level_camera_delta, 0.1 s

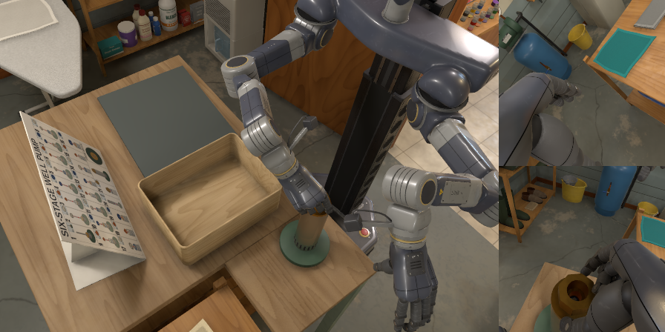R 206 874 533, 36 90 23, 54 0 -84, 38, tips 15 10 125, 15 83 125, 6 43 74, -10 41 66, -22 39 59. L 304 796 273, 0 100 0, -21 0 98, 96, tips 15 12 123, 21 -106 124, 4 -106 125, -13 -107 122, -28 -104 102. Base. Camera 1126, 4 81 58, 100 -5 0

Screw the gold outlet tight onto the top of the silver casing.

R500500499500478500501t500499500i500500500m500500500r500500499l500500500 L500500500 B500500500
